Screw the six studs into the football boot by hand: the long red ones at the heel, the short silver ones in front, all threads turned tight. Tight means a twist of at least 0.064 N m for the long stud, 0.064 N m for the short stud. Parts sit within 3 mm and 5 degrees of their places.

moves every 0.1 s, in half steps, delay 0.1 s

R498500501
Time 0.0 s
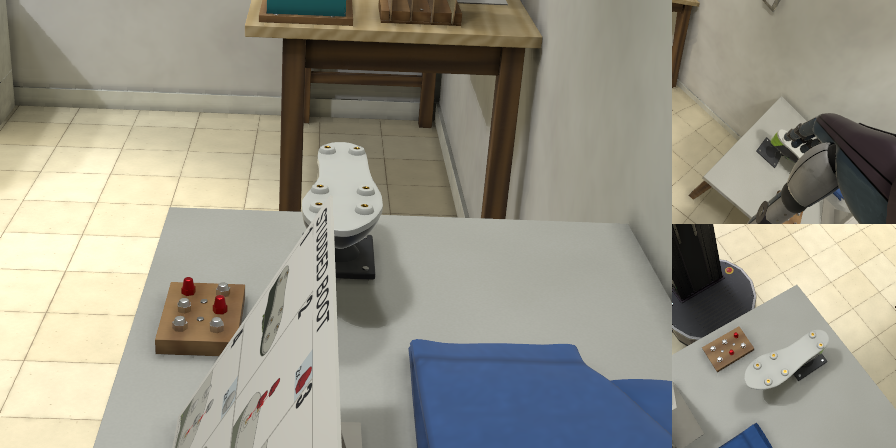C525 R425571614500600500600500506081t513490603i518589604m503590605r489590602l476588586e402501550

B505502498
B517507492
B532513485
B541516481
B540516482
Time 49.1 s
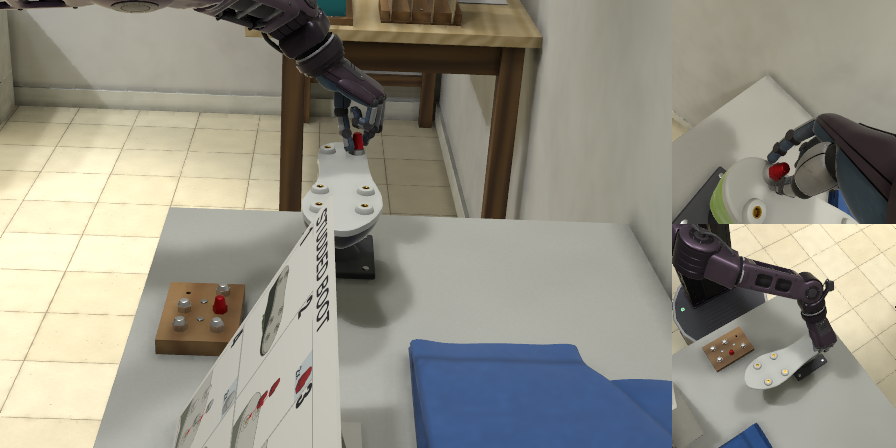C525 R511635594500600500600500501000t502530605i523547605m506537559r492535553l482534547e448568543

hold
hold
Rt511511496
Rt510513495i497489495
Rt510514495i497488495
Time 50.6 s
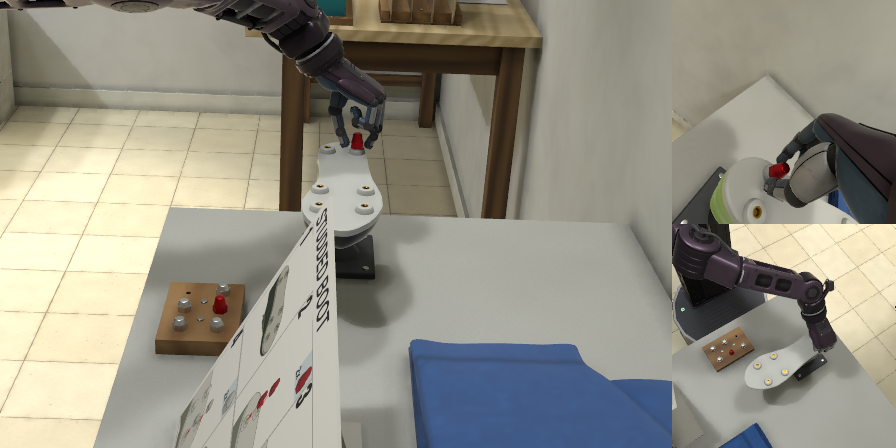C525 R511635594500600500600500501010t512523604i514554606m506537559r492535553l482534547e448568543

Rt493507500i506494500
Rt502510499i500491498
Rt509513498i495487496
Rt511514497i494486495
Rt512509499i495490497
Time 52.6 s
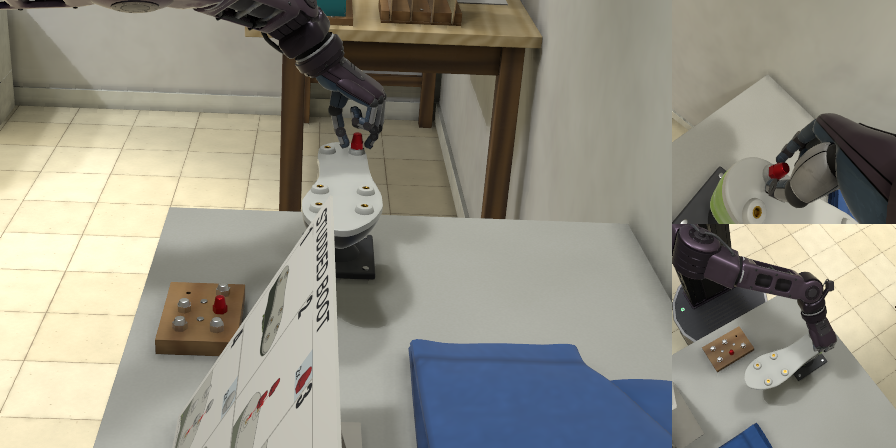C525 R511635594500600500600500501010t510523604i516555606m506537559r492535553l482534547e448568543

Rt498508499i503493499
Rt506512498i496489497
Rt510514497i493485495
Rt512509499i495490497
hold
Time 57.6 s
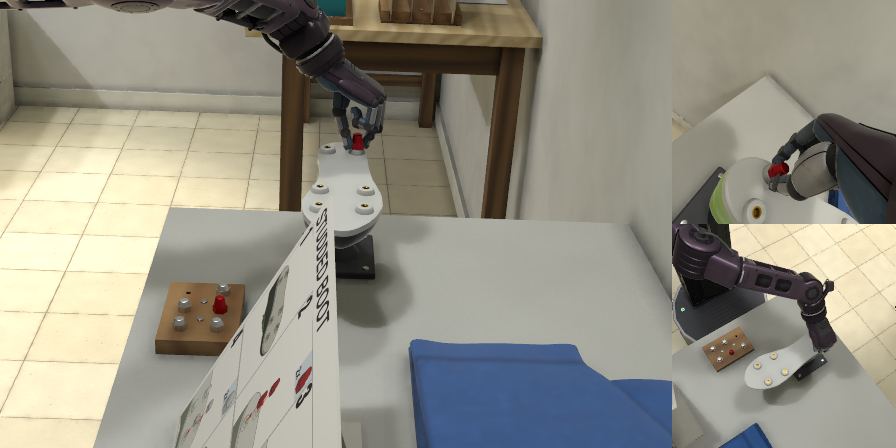C525 R511635594500600500600500501003t510528605i517549606m506537559r492535553l482534547e448568543

hold
Rt501499499i499501500
Rt500496499i499504500
Rt500496500i500505500
Rt496497500i502503500
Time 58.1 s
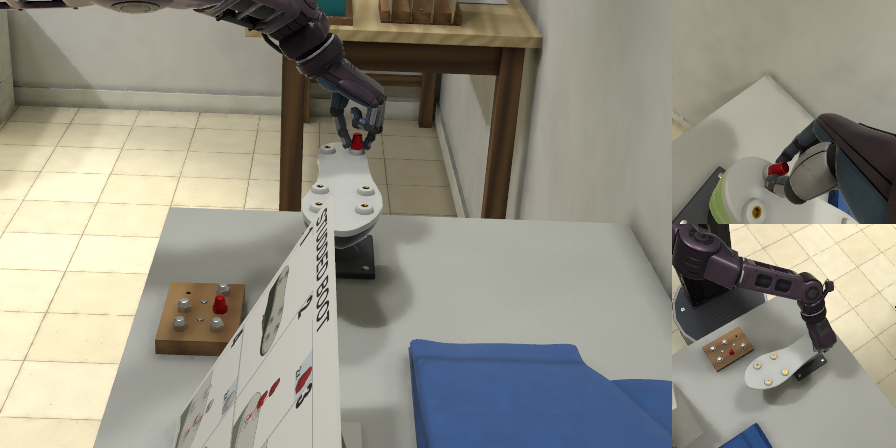C525 R511635594500600500600500501006t514526604i513552606m506537559r492535553l482534547e448568543

Rt491500500i507500500
Rt488503500i510497500
Rt490505500i510495500
Rt496507500i504493499
Rt505511499i498489498
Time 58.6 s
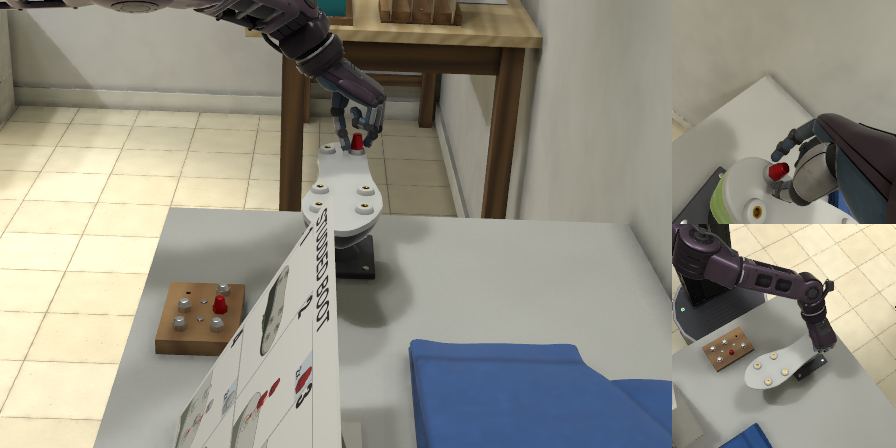C525 R511635594500600500600500501007t503525604i523552606m506537559r492535553l482534547e448568543

Rt511514498i494485496
Rt513510498i495489496
R499500503
Ri495490495
Rt511511497
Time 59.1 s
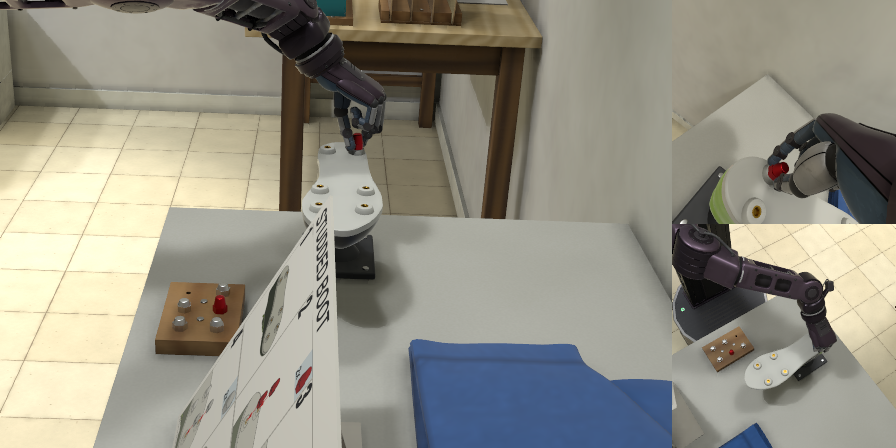C525 R511635594500600500600500501000t505530605i522546606m506537559r492535553l482534547e448568543

Rt511512496i495489495
Rt511513495
hold
Rt509515494
Rt508516494i499486495
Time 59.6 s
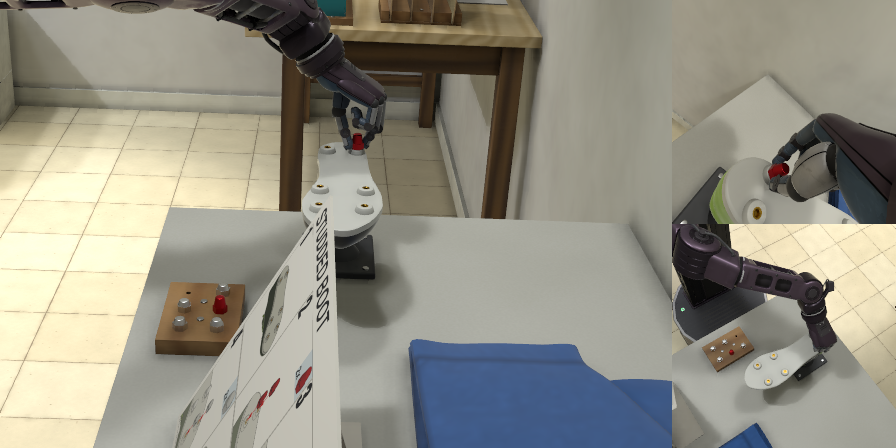C525 R511635594500600500600500501003t510527605i516549606m506537559r492535553l482534547e448568543

Rt504500500i497501500
Rt503497500i497503500
Rt502496500i499505500
Rt499497499i500503499
Rt494499500i505502500
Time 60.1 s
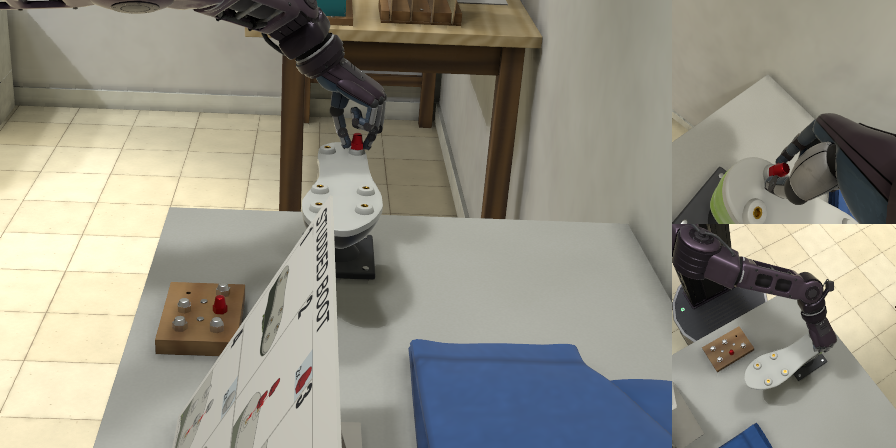C525 R511635594500600500600500501007t514525605i513553606m506537559r492535553l482534547e448568543

Rt489502500i509498500
Rt489505500i511495500
Rt493506500i507494500
Rt501509499i500491498
Rt509513498i495487496
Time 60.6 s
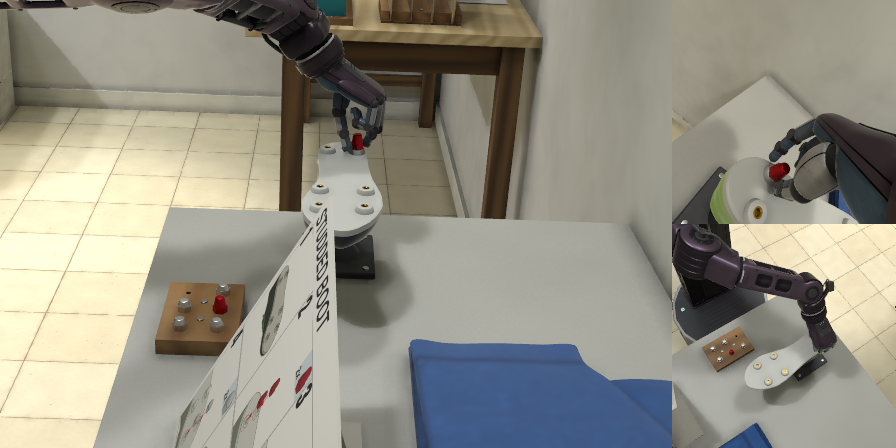C525 R511635594500600500600500501004t502527604i524550606m506537559r492535553l482534547e448568543

Rt511514497i493485495
Rt512509499i495491497
Rt512509498
Rt512510497
Rt511512496i497489495
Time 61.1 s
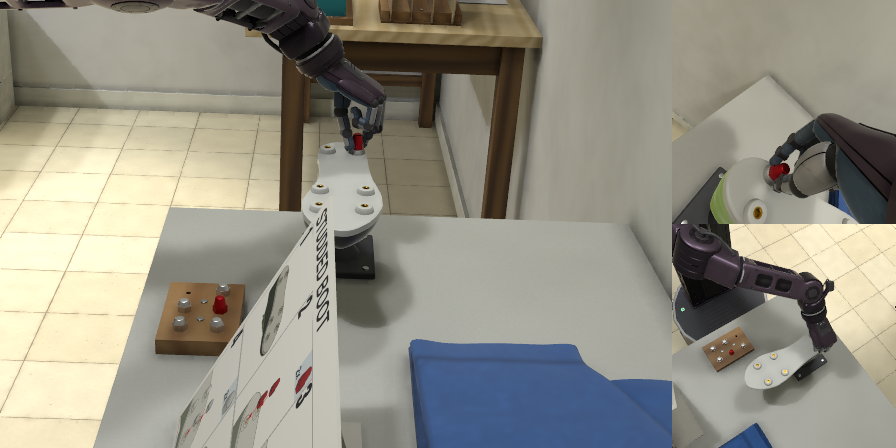C525 R511635594500600500600500501000t505529605i520547606m506537559r492535553l482534547e448568543

Rt511513495
Rt510514494i497487494
Rt509515494
hold
hold
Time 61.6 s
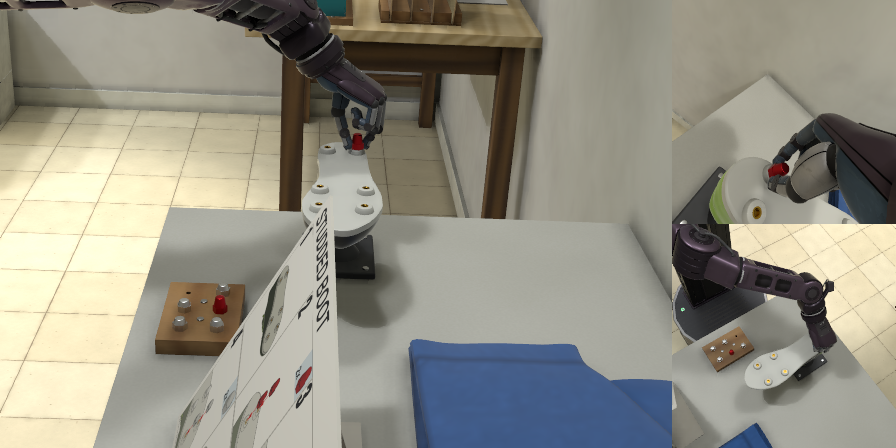C525 R511635594500600500600500501004t511527604i516549606m506537559r492535553l482534547e448568543

Rt502499500i498502500
Rt502496500i498505500
Rt501496500i498505500
Rt496497500i502503500
Rt491501500i508500500
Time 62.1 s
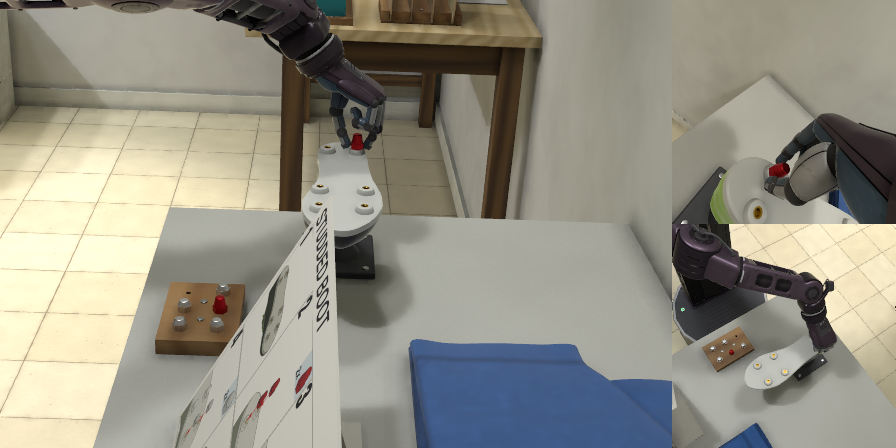C525 R511635594500600500600500501009t514524604i513553606m506537559r492535553l482534547e448568543

Rt488504500i511496500
Rt491506500i509494500
Rt498508499i502492499
Rt506512498i496488497
Rt511514497i493485495
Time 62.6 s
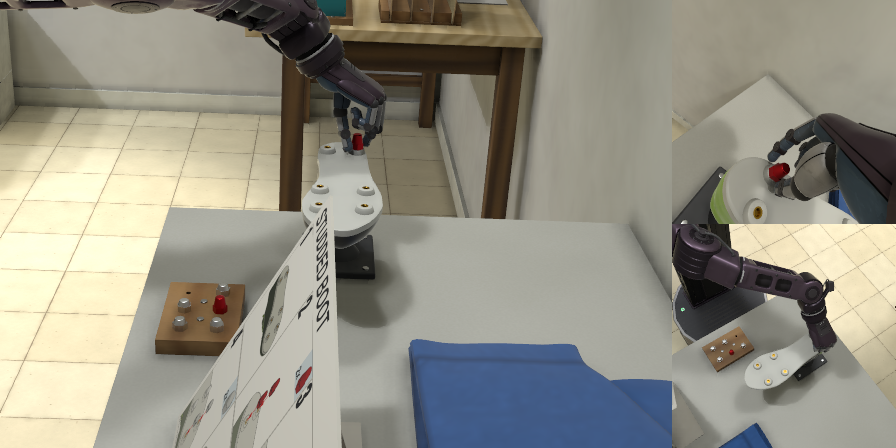C525 R511635594500600500600500501002t502528605i524549606m506537559r492535553l482534547e448568543

Rt513510498i495490496
hold
hold
Rt511512496i496490495
Ri496489495
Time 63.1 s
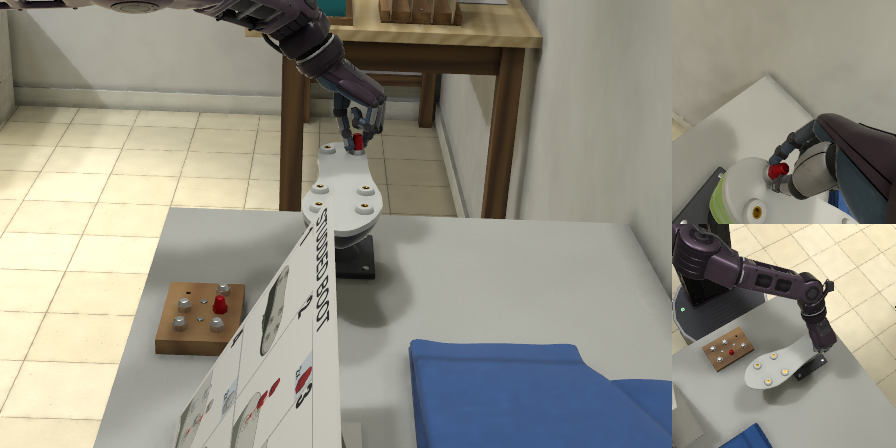C525 R511635594500600500600500501001t506529605i521547606m506537559r492535553l482534547e448568543

Rt510514495
Ri497487495
Rt508516494
Rt508516494
Rt504500500i499501500
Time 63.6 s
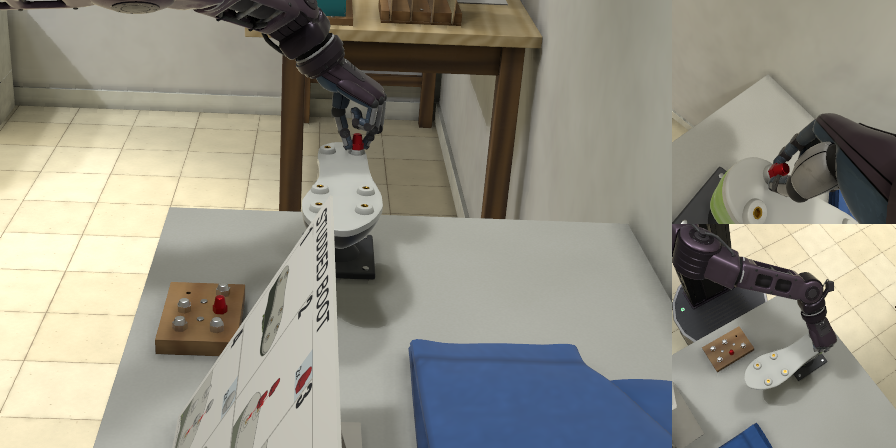C525 R511635594500600500600500501003t510527605i514550606m506537559r492535553l482534547e448568543

Rt504497500i499504500
Rt504496500i499505500
Rt500497499i501504499
Rt494499500i506501500
Rt489503500i510498500
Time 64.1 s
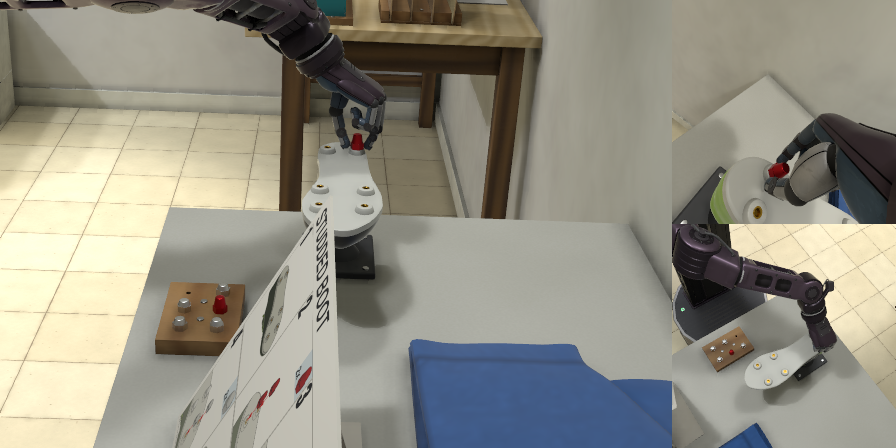C525 R511635594500600500600500501009t513523605i513554606m506537559r492535553l482534547e448568543

Rt489505500i510495500
Rt495507499i506493499
Rt503510499i499490498
Rt510514498i494486496
Rt511514497i493486495
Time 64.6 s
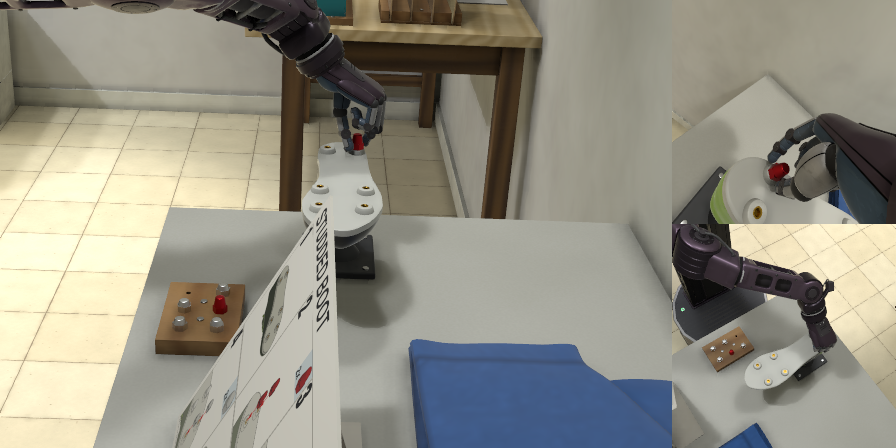C525 R511635594500600500600500501001t502529604i524547605m506537559r492535553l482534547e448568543

Rt512510498i495490496
Ri496490496
Rt512511497
Rt511512496
Rt511513495i497489495
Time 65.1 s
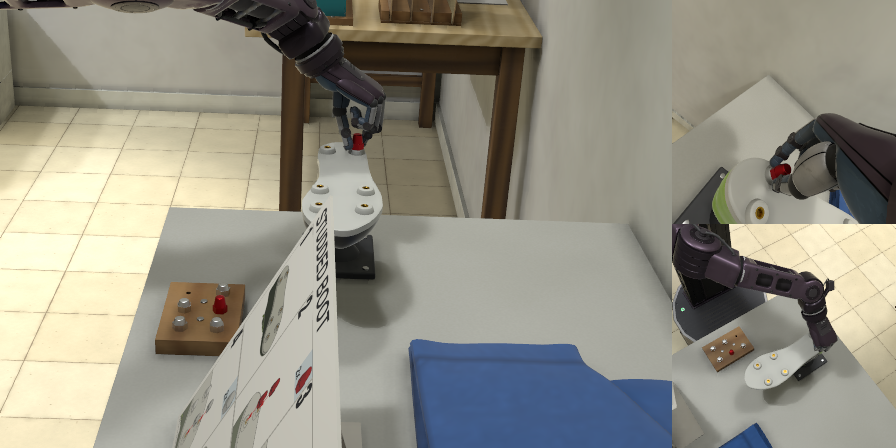C525 R511635595500600500600500501000t506529605i519546605m506537559r492535553l482534547e448568543

Rt511514495
Rt510515495i497488495
hold
hold
Rt506510496i499493497
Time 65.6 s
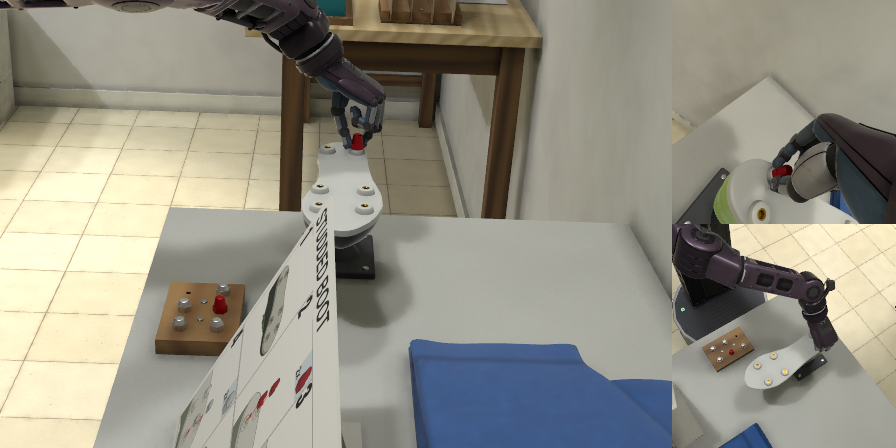C525 R511635595500600500600500501002t508528604i516547605m506537559r492535553l482534547e448569543

Rt506500499i498502500
Rt506495500i498508501
Ri498507500
hold
Rt499499500
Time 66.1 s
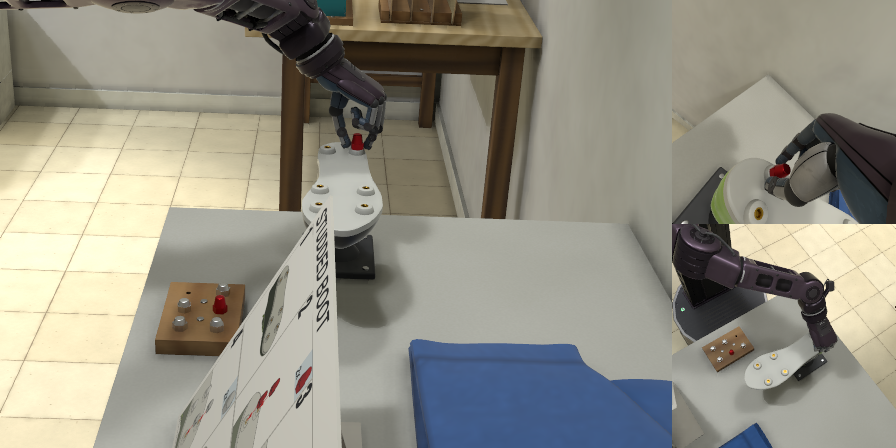C525 R511635594500600500600500501009t514524604i513554606m506537559r492535553l482534547e448568543

hold
Rt500501500
Rt499500500m500500502r500500501l500500501
Rm499500502r500499503
Rl500500501
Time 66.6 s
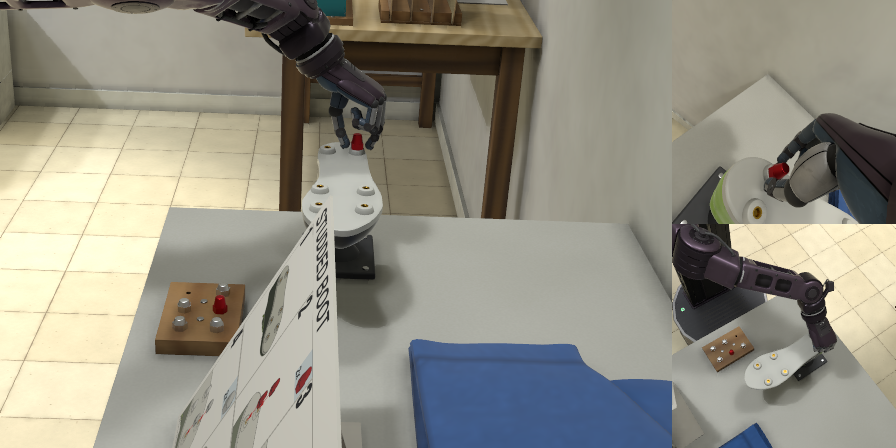C525 R511635594500600500600500501010t513523604i513555606m506537560r492535553l482534548e448568543

Rt499497500i500503500m499500502r500500501l500500501
R498500501l501499502
R498500501500496500500t500498500i500502500
R498500501500486500500r500500501
R498500501500478500500
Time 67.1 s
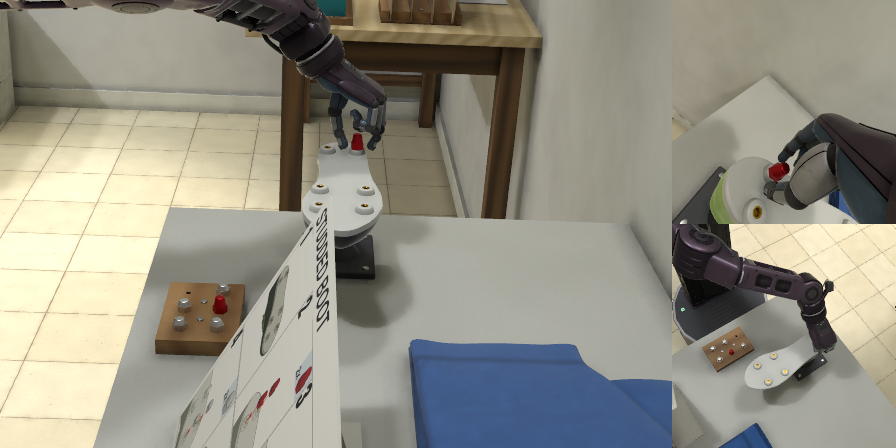C525 R511635594500600500600500502014t512521604i513558606m505537562r492534555l482533550e448569543

R498498501500476500500
R498498501500482500500
R498498501500490500500
R497500503
hold
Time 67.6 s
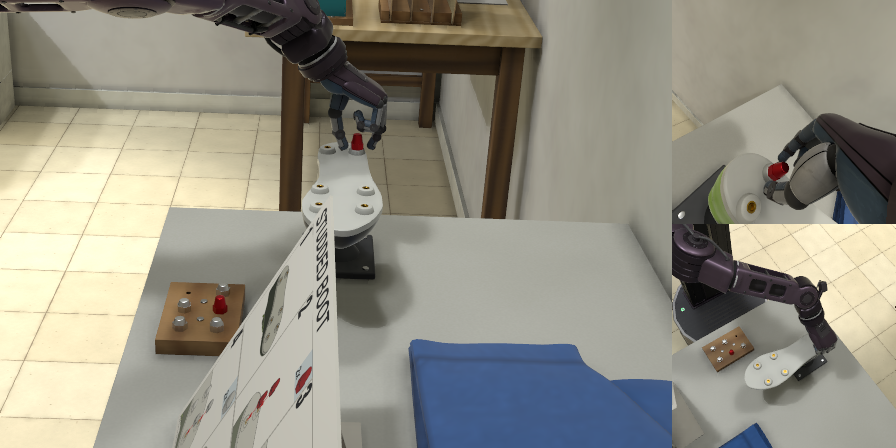C525 R511635594500600500599500517014t513521604i513558606m505537562r492534556l482533550e448569540

hold
Rt500505500i500494500
R498498501
Ri500494500
Rt500504500i501494500
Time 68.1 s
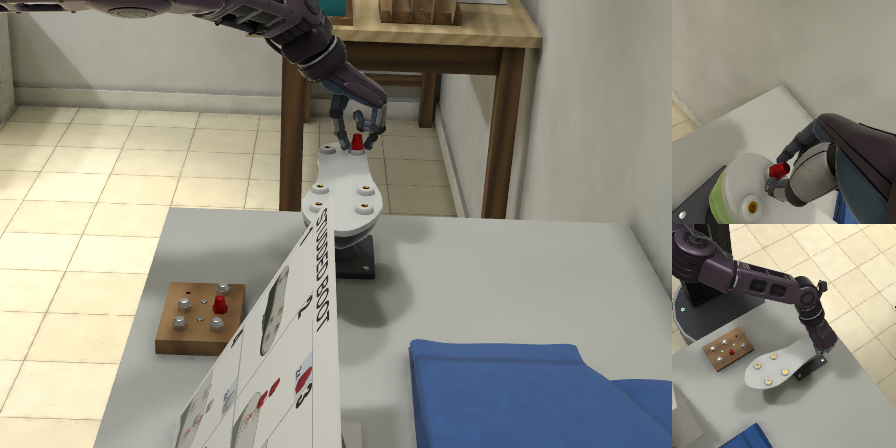C525 R511635594500600500599500517008t513525604i513553606m505537562r492534556l482533550e448569540

Rt500504500i501494500
Rt500501500i500497499
Rt501505498i501492497m500500499r500500499l500500499
Rt501511496i502487495m501500497r500500497l500500498
Rt502515495i503484494
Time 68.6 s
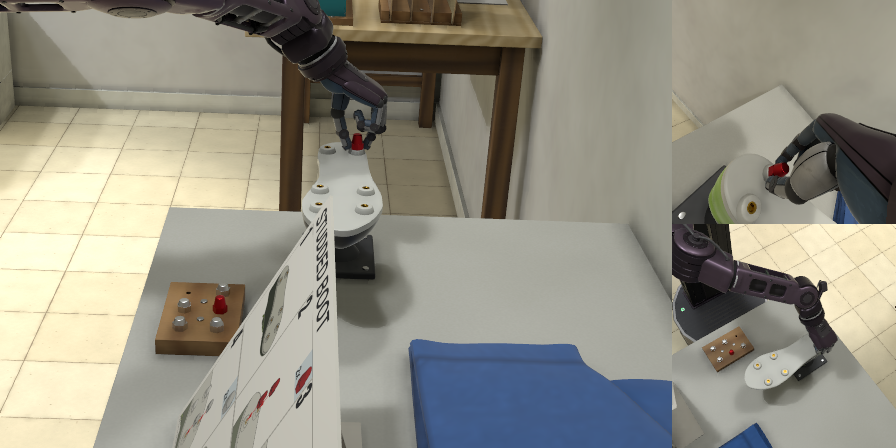C525 R511635594500600500599500517005t513526604i513550606m505537562r492534555l482533550e448569540

Rt501514495m500500497l501500498
Rt501514495m500500497r500500498l501500498
Rr500500498
Rm500500497r500500498l500500498
hold
R497498503500506500500m500500498r500500498l500500498
R497498503500518500500m500500498r500500498
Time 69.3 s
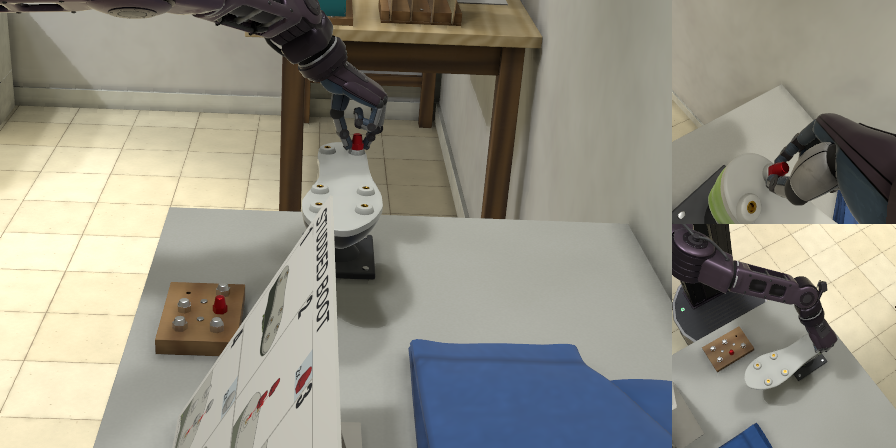C525 R511635594500600500599500517004t513527604i514550606m505537556r492534551l483533546e448569540

R497498503500528500500
R497498503500532500500t502513496m500500498r499501498l500501499
R497498503500534500500
R496498501500534500500
R496500501500534500500
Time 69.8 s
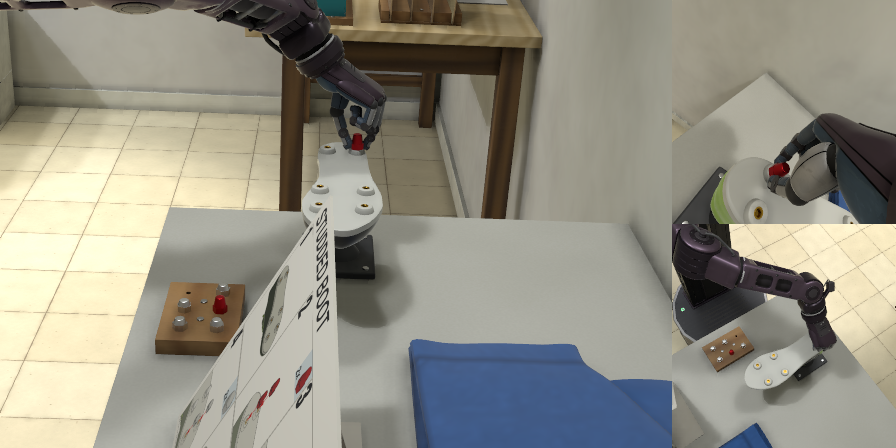C525 R511635594500600501600500495004t511527604i515550606m505537553r491535548l482533544e448569544

R496500501498534501500t505514496m500501499r500501499l500501499
R496498501498534501500
R496500501500534500500
R496500501500534500500t508514496r500501499e498516530
R496500501500534500500e496524525
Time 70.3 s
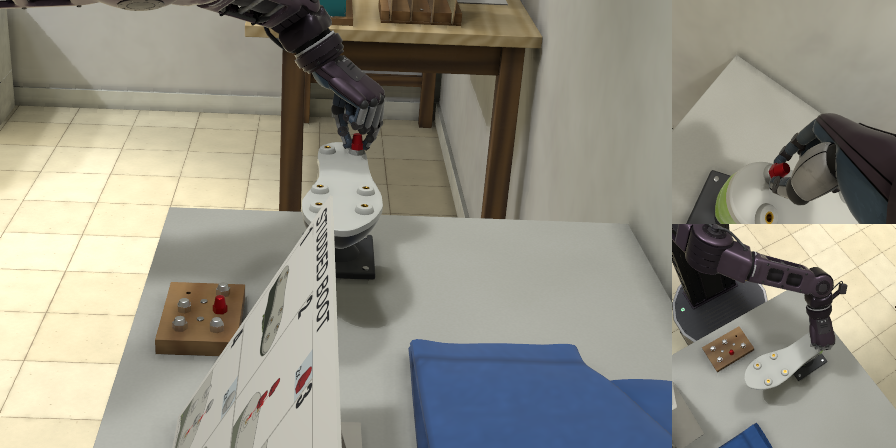C525 R511635594500600500594500467004t509528604i515550606m505538552r491536547l482535543e447570551

R496500501498528501500t510514495l500501500
R496500501498520501500e498522518
R496500501500514500500t512514495
R496500499500512500500
R496500499500512500500
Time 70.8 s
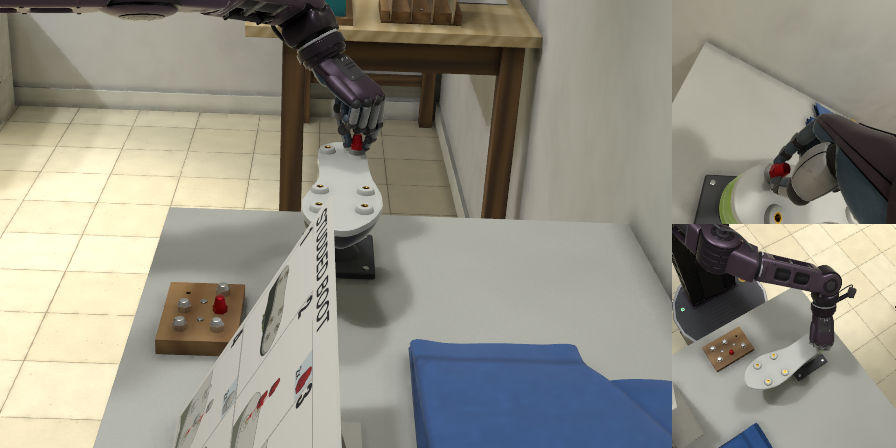C525 R511635594500600500586500449004t508528604i515550606m505538552r491536547l482535543e447574556

R496500501498512501500
R498498501500500500500
hold
hold
hold
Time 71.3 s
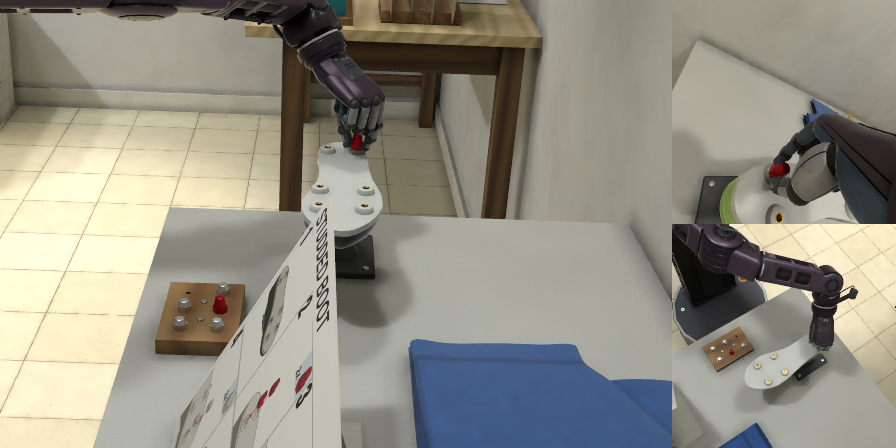C525 R511635594500600500584500446004t509527604i516549606m505538552r491536547l482535543e447575557

hold
R496498501t510514496
R496494501t506507499i500493498
R496486501t500499500i500501500
R496470501t500498500i500502500
R495454498t500496500i500504500
R484446485500494500500t501492500i499509500m500499503r500499502l500499502
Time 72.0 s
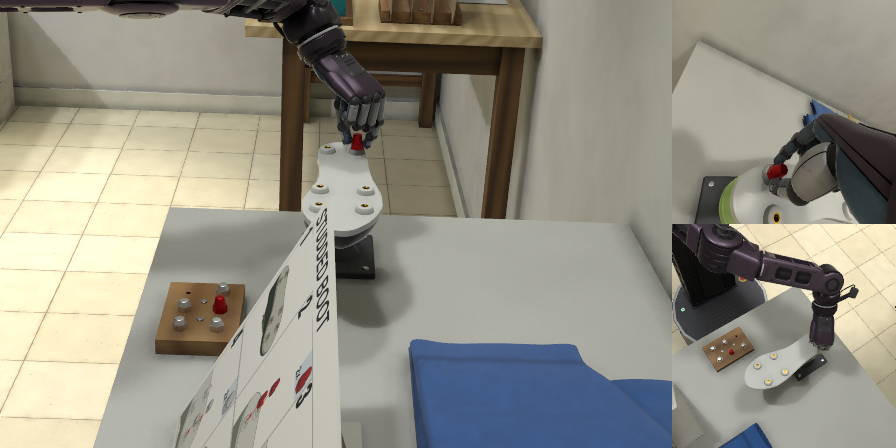C525 R511633594500600500584500446006t509526604i516551606m505538552r491536547l482535543e447573556

R473452465500486500500t502493501i498508500m500499505r500498503e503444431
R456470444500476500500t503495500r500498506l501498505e498428405
R444492427500468500500i498502499m500500505r500500504l500499502e488428391
R435506421498462501500m500500505r500500503l501498503
R433510420499460503500t501500500r500500502l501499502
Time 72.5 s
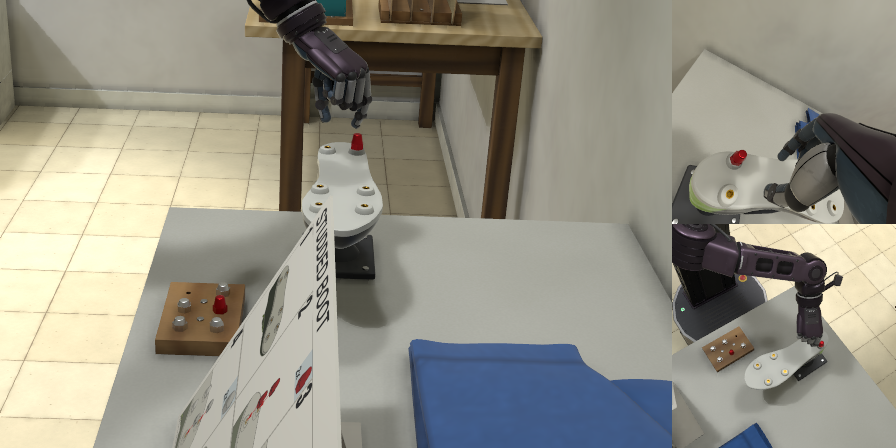C525 R504624585501600500591499458017t511519604i514560606m505537558r492534552l482534547e446559539

R435510421499460503500m500499503e468490377
R436512423501462502500m500500501r500500502e463504380
R436518423501460502500m500500501l500500501e453506383
R437526427501460502500
R441540430498460501500r500499501l500500501
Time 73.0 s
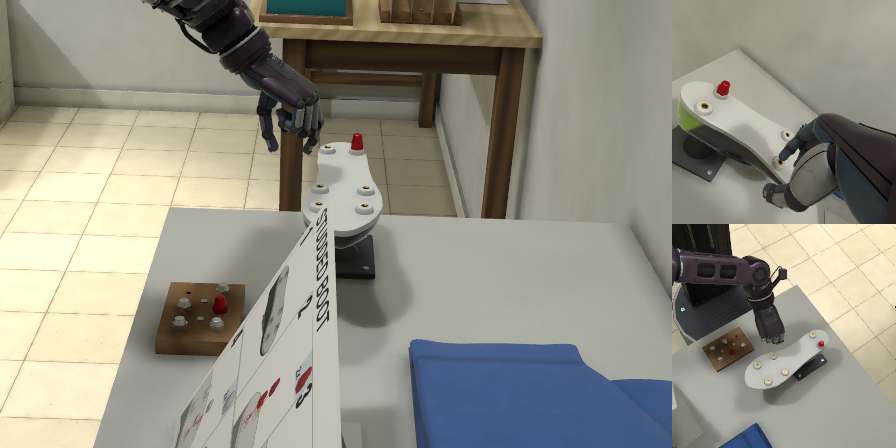C525 R488627565501600501600499491017t512518604i513560605m505537562r492534555l482532549e438556510

R448552438498462501500e448542410
R455568446499462503500e453564423
R460578455501462502500e451576430
R467586461500462500500e454578444
R471586468500462500500
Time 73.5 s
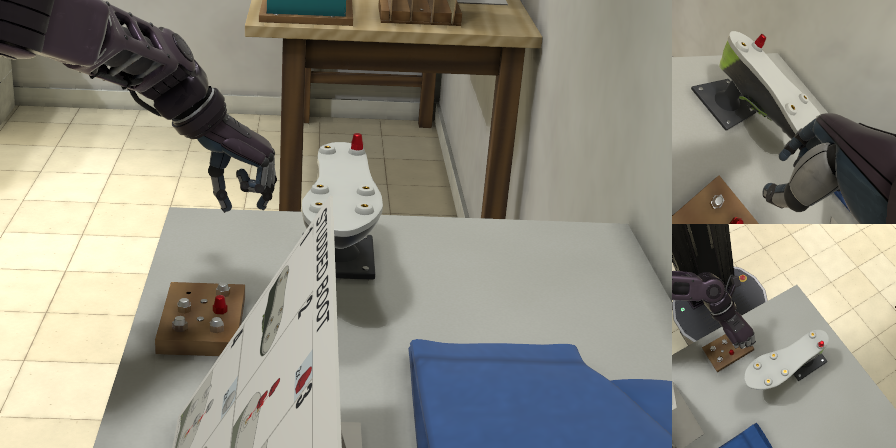C525 R476641550500600500597500524017t512518604i513560605m505537562r492533556l482532550e426568489

R478578474500466500500e469554473
R482566479500470500500e477546483
R486550484500482500500e480536486
R490532489e487526492
R494516496
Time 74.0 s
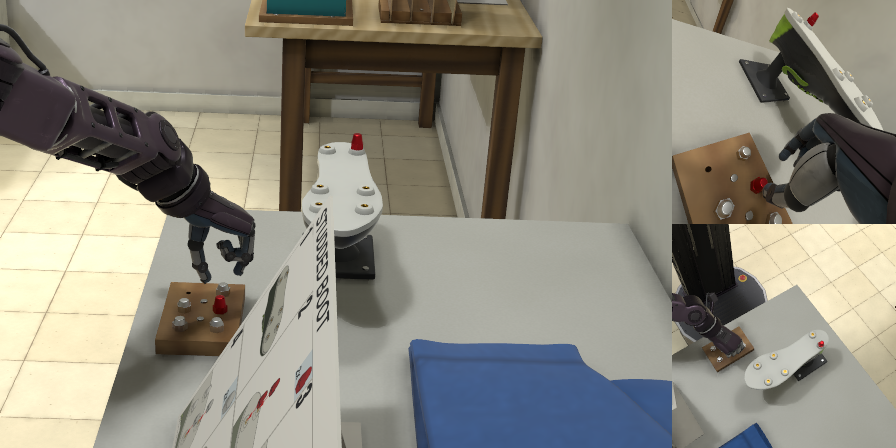C525 R471659543500600500587500549017t512518604i513560605m505537562r492533556l482532550e419581483

hold
hold
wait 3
R501500502
hold
hold
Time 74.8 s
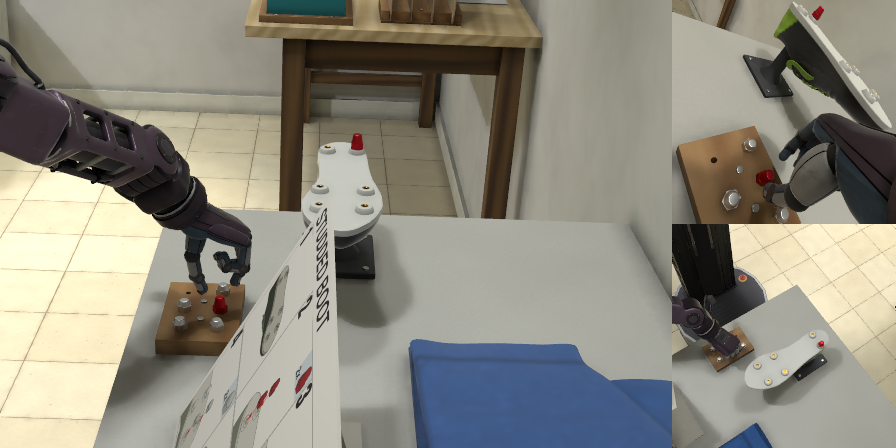C525 R470661542500600500587500549017t512518604i513560605m505537562r492533556l482532550e418583482

hold
R499510503
R499520503499498498500
R501530502
R501530502
R501524502
